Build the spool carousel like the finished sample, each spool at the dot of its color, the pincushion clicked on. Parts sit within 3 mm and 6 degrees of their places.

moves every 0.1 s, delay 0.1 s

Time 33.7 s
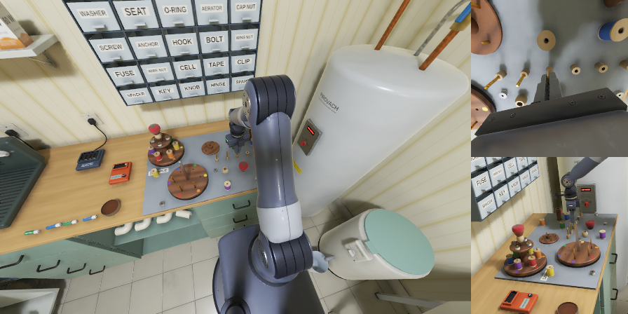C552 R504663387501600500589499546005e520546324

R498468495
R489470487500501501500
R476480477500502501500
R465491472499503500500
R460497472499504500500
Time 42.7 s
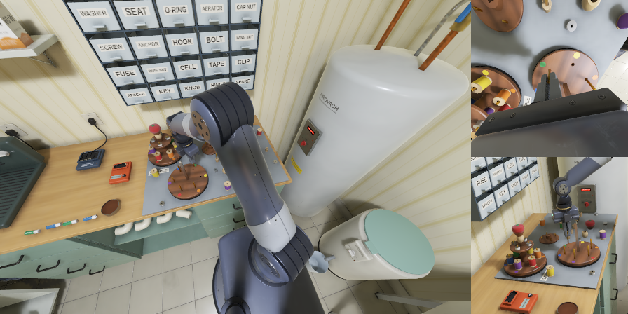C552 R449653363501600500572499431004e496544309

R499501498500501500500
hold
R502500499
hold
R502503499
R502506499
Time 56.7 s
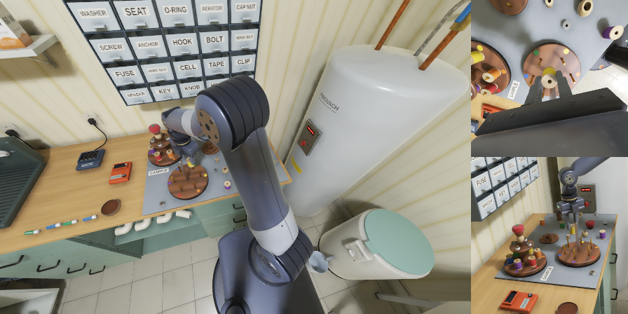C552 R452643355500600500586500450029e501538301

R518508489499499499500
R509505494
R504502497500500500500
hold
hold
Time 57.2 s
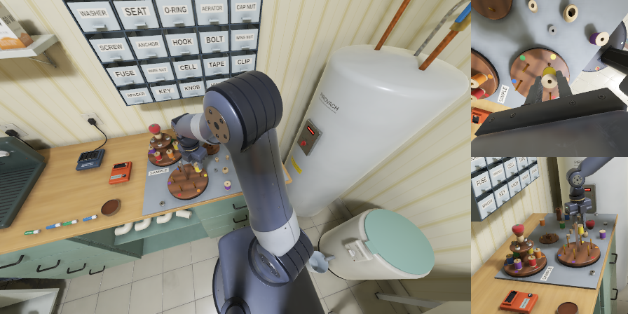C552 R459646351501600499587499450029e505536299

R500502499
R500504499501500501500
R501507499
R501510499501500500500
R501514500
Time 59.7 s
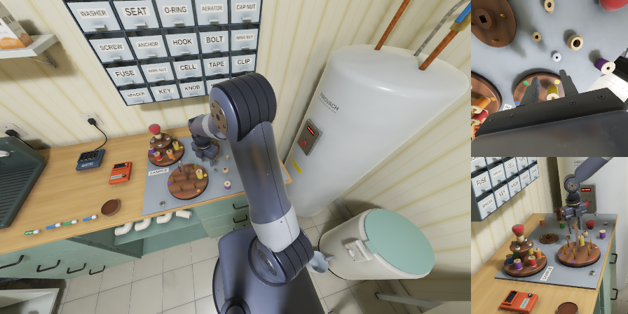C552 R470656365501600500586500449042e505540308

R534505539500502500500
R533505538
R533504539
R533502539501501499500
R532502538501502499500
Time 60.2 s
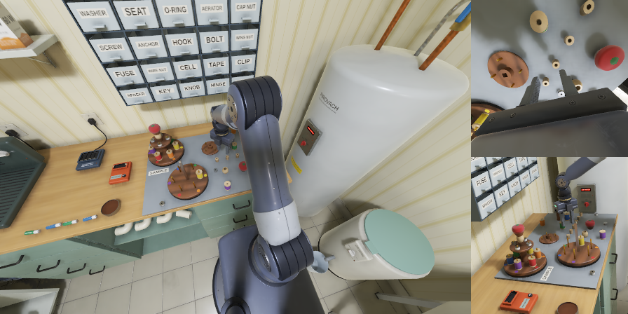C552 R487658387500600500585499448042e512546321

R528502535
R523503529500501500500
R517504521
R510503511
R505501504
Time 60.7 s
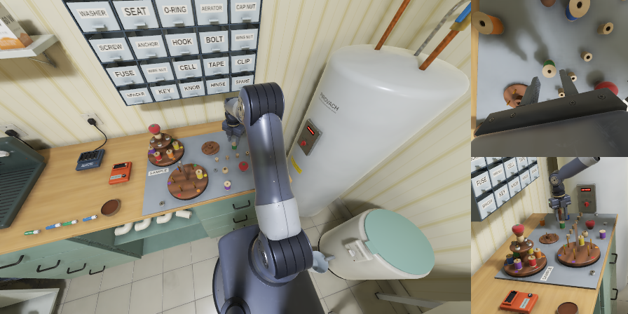C552 R499660402501600499584499446042e517554331

hold
hold
R501510499
R502519499
R502519499
R501512499
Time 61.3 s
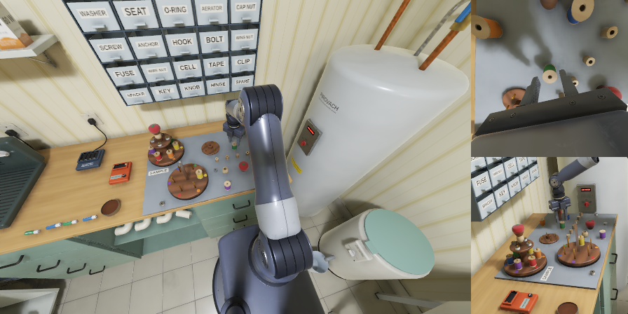C552 R500664403501600500584499446042e517557333

R501506499
R501502499
hold
hold
R501500499500500500460
R501500499500500500460
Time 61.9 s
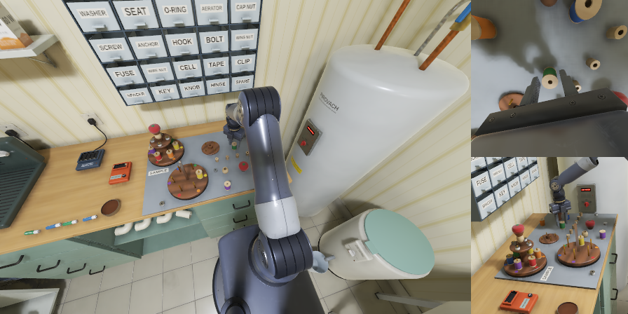C552 R500668403501600500584499446042e517558335

R501499499500500500464
hold
hold
hold
R500496497
R497490494
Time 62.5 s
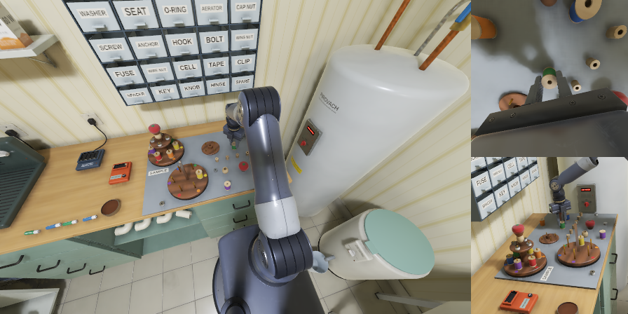C552 R500668403501600500584499446028e517558335

R489484488
R479482480500502500500
R471481474500503501500
R466481471500504501500
R464481470500505500500
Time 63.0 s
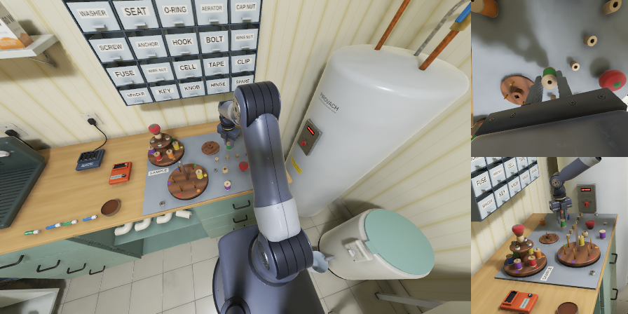C552 R493661397501600500583499444028e513551327

R463482470499505500500
R462483470499505500500
R462485470500505501500
R462486470500505501500
R462487469500505500500
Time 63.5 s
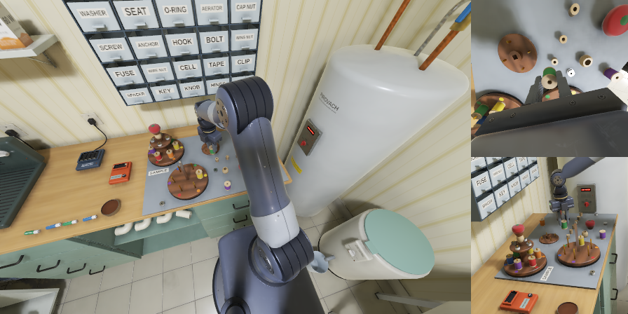C552 R470650380501600500577499436028e506544316

R463489469500505500500
R467493471500504501500
R473496476499503501500
R481500482
R490502489500501500500
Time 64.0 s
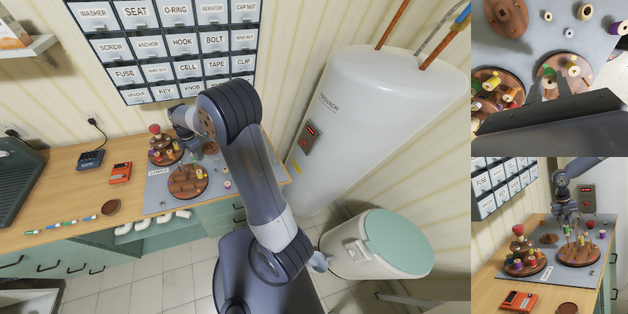C552 R451645365501600500572499430028e499542307

R497501495
hold
hold
R501503500
R500506500501500501500
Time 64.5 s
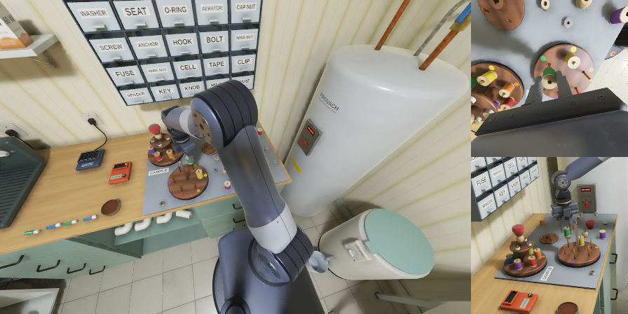C552 R448646362501600500571499430028e497542306

R500509499
R501510499
R501514499
R501518500
R501520500
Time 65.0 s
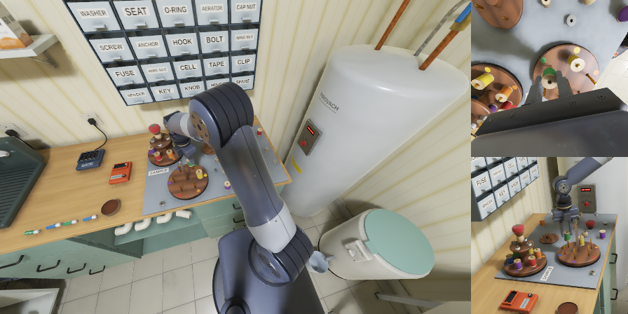C552 R448652362501600501571500430028e496544308

R502521499
R502518499
R501512499
R501506499
hold
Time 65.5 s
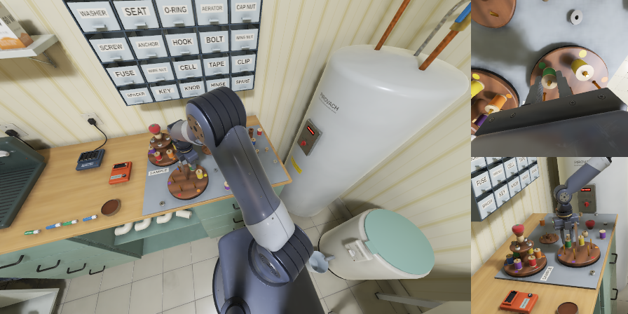C552 R448661362501600501571500430028e493548311

hold
R501500499500500500514
hold
hold
hold
R502495499
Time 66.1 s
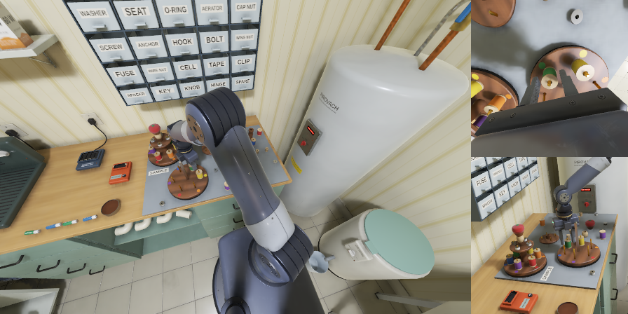C552 R448661362501600501571500430042e493548311

R502486499
R508480503500499500500
R520480508500497500500
R532484514500494500500
R541489519500492500500
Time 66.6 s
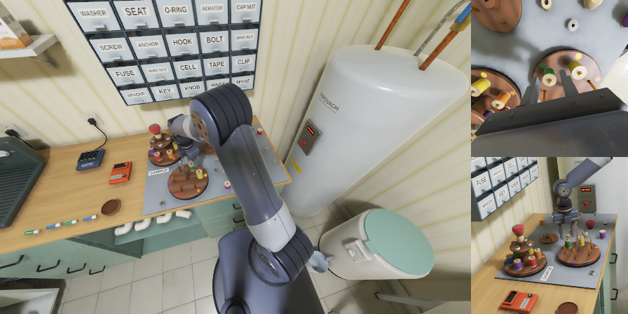C552 R451654364501600501572500431042e497545310

R544494522500490500500
R545498523500489500500
R544499524500488500500
R544500525500488500500
R544501526500488499500
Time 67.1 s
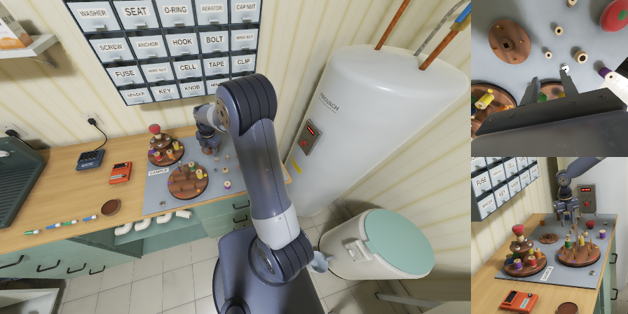C552 R474651376500600500584500446042e508542314

R543501526500487499500
R542502526500487500500
R543503527501487500500
R543504527501487499500
R542504526500488499500
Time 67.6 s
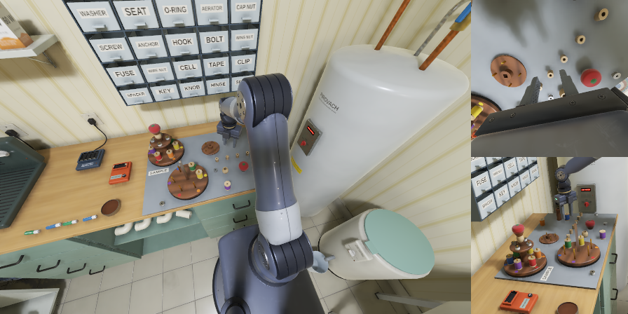C552 R496652391500600500594500467042e517545321

R542505527500488500500
R542507527500489500500
R540509525500490499500
R537510523500491499500
R529510518501494500500
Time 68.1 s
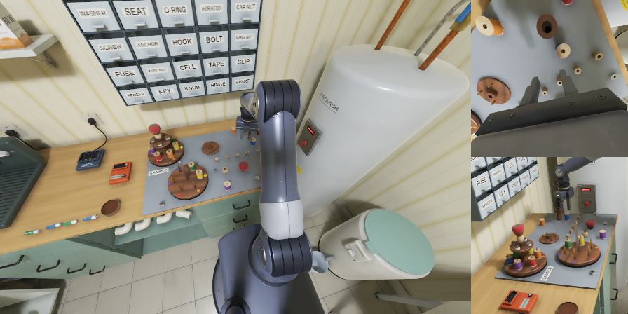C552 R518656405501600499599499488042e527553332

R520511512501497500500
R511509505
R505504501500499500500
hold
hold
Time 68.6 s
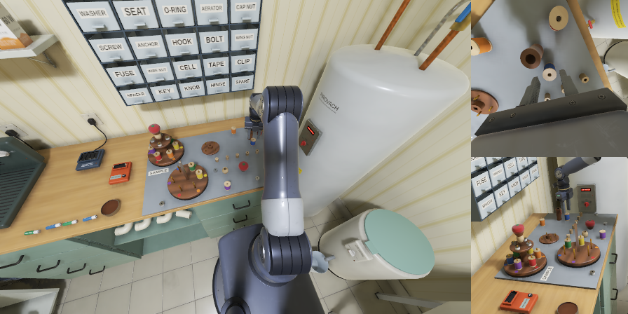C552 R527660411501600499600499495042e531558337

hold
R500510499
R500518499
R501518498
R501512499
R501507499
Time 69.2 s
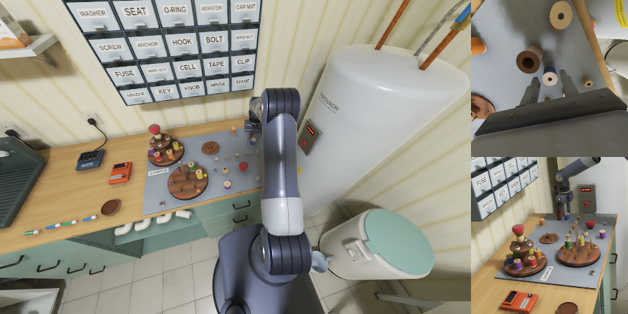C552 R527666411501600499600499495042e531561338

hold
hold
hold
R501500499501501500460
R501500499500501500460
R501500499500500500460
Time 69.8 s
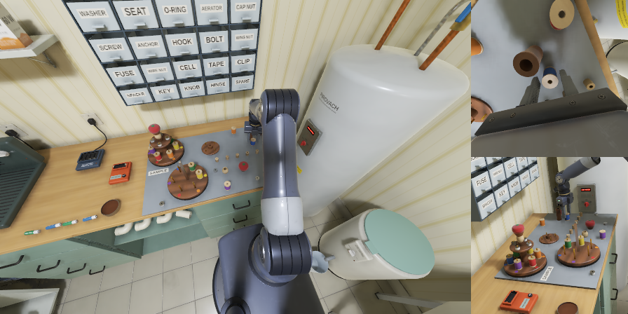C552 R527668411501600500600499494042e531561339

R501500499500499500467
hold
R501500499500500500500
R500496498
R496490495
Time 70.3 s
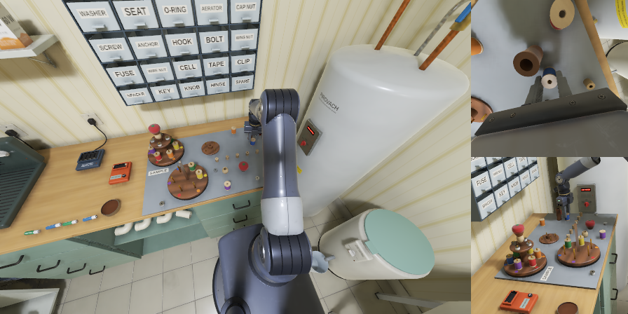C552 R527668411501600500600499495028e530561339

R488485489500499500500
R477483482500498500500
R469483477500497500500
R464483475500497500500
R461483474500496500500
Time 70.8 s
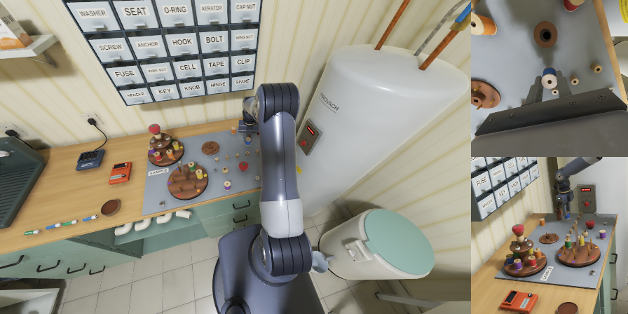C552 R518660405501600500600499498028e526554332

R460484474499496501500
R460486474499496501500
R459487474500496501500
R459487475500495500500
R459488475500495500500
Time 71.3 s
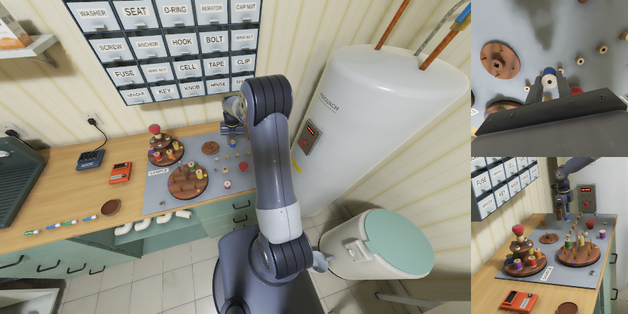C552 R498653393501600500600499504028e517546322

R458490475499495501500
R458490475499495501500
R458491476500496500500
R457491476500496500500
R458493476500495501500
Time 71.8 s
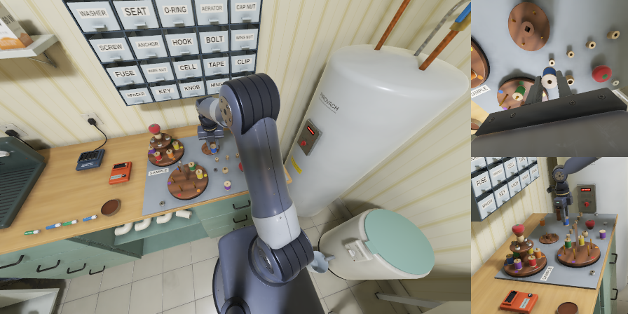C552 R472646378502600500599498514028e507542313

R457495476500495501500
R456496476500496501500
R457497477499496501500
R459499477499496501500
R461501478500497500500
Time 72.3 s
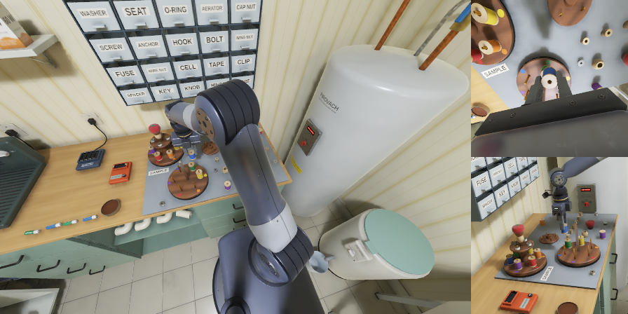C552 R450644367501600500598499521028e498543308

R469504482500498500500
R479506488500498501500
R489506493
hold
hold
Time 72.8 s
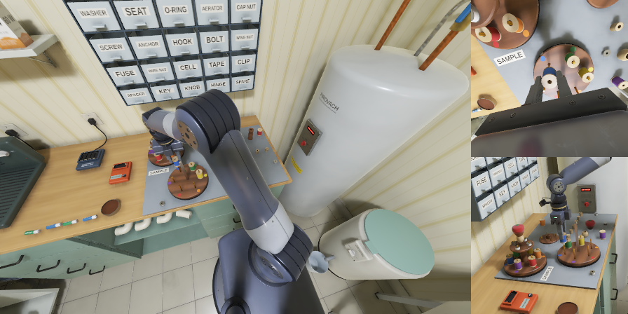C552 R433646358501600500597499526028e490547306

hold
R501503499
R501506499501500499500
R501509499
R502510499
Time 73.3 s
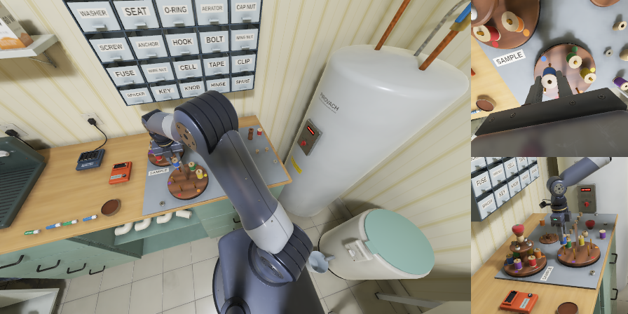C552 R432648358502600500597498526028e489547306

R502513500
R502517500
R502521500
R502521499
R501517499
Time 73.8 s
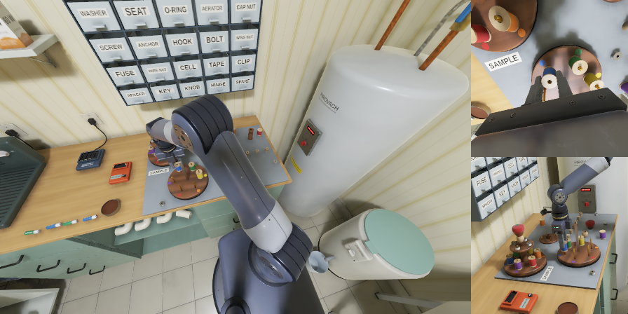C552 R433657358502600500597498526028e487550308

R501512499
R502506499
hold
hold
R501500499500500500514
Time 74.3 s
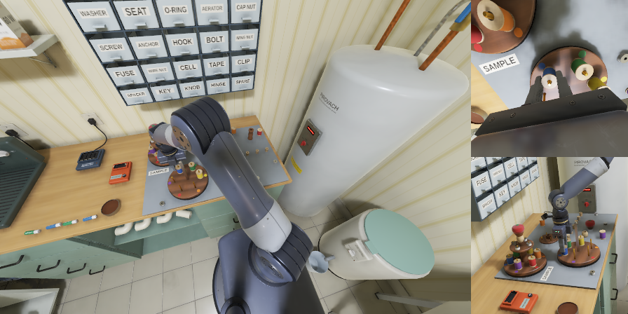C552 R433661358501600501597499526028e485552310

hold
hold
R502500499
R502495499
R501487499
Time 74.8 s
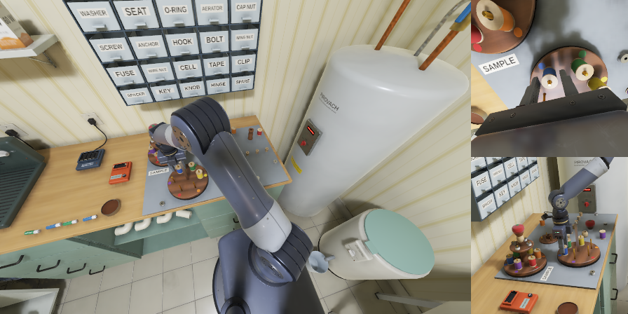C552 R433661358501600500597499526042e485552310

R506479501
R516473505500499500500
R528473506500497500500
R538477504500496500500
R544483499500496500500
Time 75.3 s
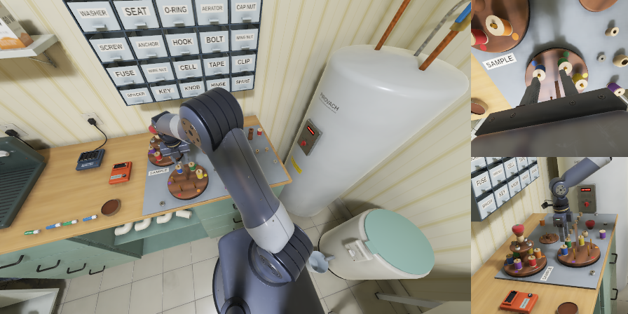C552 R441649360501600500596499529042e491546307

R547489493500496500500
R547495486500496500500
R546501481500496500500
R544506478499496500500
R542510477499495500500
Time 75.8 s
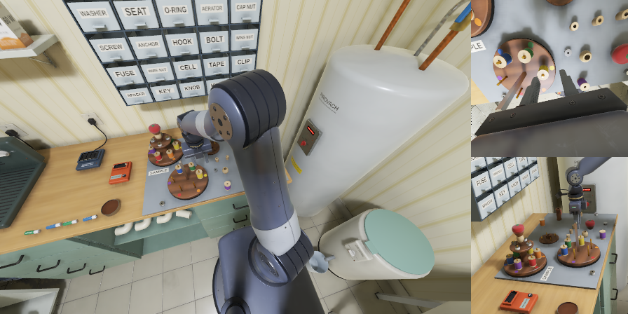C552 R465646355500600500593499536042e506536300

R541514476500495499500
R540517476500496499500
R537519478500496500500
R534520481500497500500
R528518486500498500500
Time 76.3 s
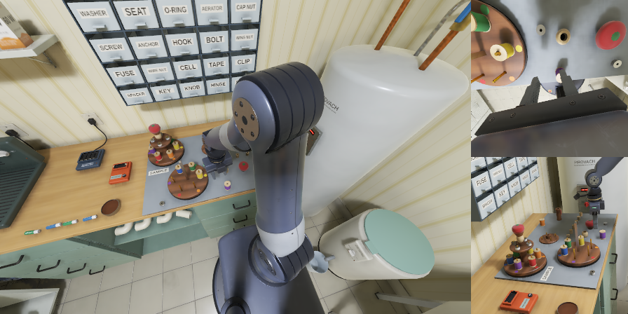C552 R485654343500600500590500544042e516531294

R520515491500498500500
R512510495
R505505497
hold
hold
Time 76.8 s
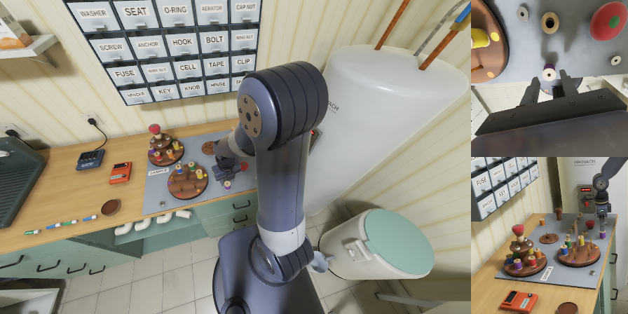C552 R492660339500600500589500545042e517531296

hold
R501509499
R501517499500500499500
R501518499
R501513499
R501506499
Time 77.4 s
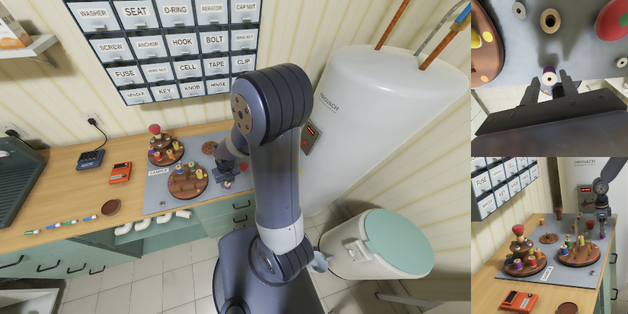C552 R492665339502600500589499545042e514533300

hold
hold
R501500499500500501460
R501500499500500500460
R502500500500500500460
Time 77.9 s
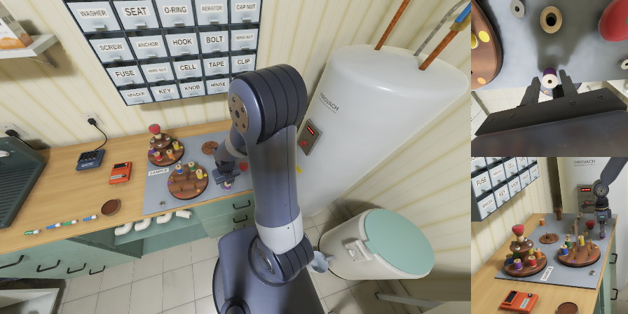C552 R492667339501600500589499546036e514534301

hold
hold
R501500499
R501499499
R499492498
R496483497
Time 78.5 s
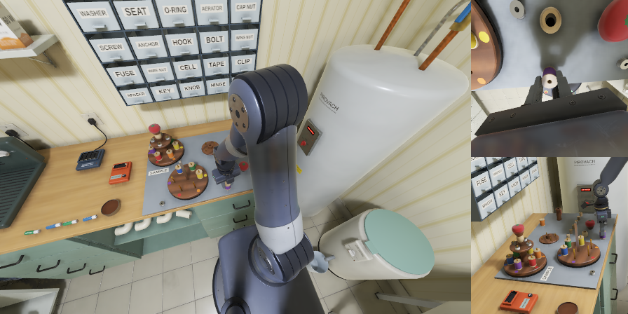C552 R492666339501600499589499546029e514534301

R489474495500498500500
R482469493500496500500
R475466490500494500500
R470466488499492501500
R467468488499491501500
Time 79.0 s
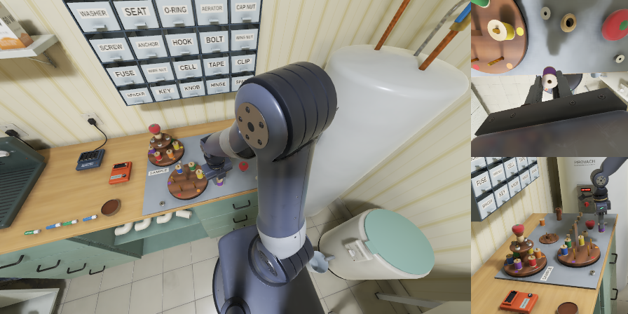C552 R482651336502600500586499552029e517529290

R464470488500490500500
R462473489500489500500
R460475490499489501500
R458480493499489501500
R456484496500489500500
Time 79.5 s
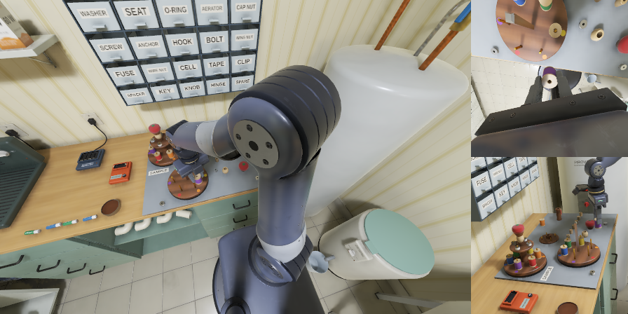C552 R461636331501600499574499567029e515528283

R455490501500489500500
R455496507500489501500
R457506516500489501500
R463514521500490501500
R471521523500491501500
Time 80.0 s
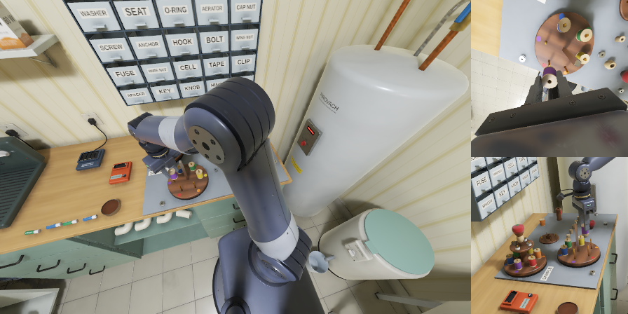C552 R437634335502600499559499581029e501534289

R480525521500493501500
R490523514501495501500
R497517507501497500500
R501509502
hold
